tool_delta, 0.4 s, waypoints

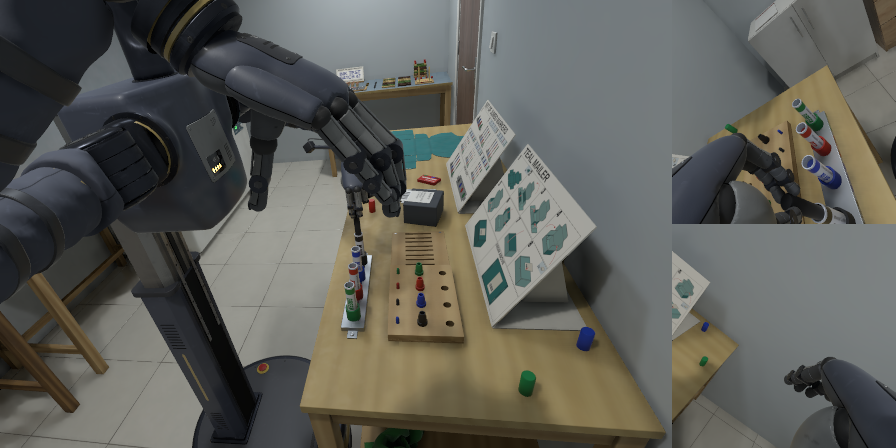R -32 138 279, 0 100 0, 99 0 -12, 96, tips 15 -12 123, 21 106 124, 4 106 125, -13 107 122, -28 104 102. L -12 471 831, 3 100 -1, -11 1 99, 9, tips 15 -34 124, 24 -57 125, 6 -58 125, -10 -42 56, -22 -42 51. Base. Camera 657, -7 52 85, 99 13 0

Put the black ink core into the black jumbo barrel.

R500500500 L502500541500500500491t501490497i499505498m500505498r500500500l501501500 B500500500
